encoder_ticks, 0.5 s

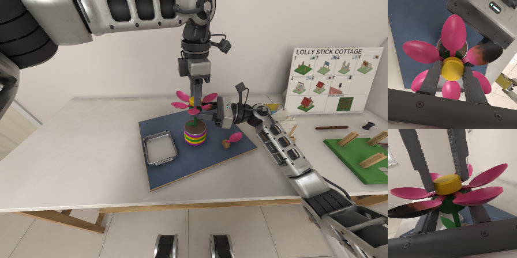R joints 29 22 -25 96 -70 57 -65, 475 -3 161, 13 99 3, 99 -13 0, 44. L joints 111 8 -99 73 -68 90 166, 475 -7 203, 0 0 -100, -98 -21 0, 36. Torso joints 346. Base. Head 0 45. Camera 121 0 421, 70 0 -71, 0 -100 0
2374,2298,1763,3135,1252,2697,1306,44,3308,2136,920,2876,1269,3075,3931,36,346,0,0,2048,2045,2562

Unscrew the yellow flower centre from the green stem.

2372,2298,1765,3135,1254,2698,1305,34,3270,2141,981,2874,1217,3114,3273,47,346,0,0,2048,2045,2562
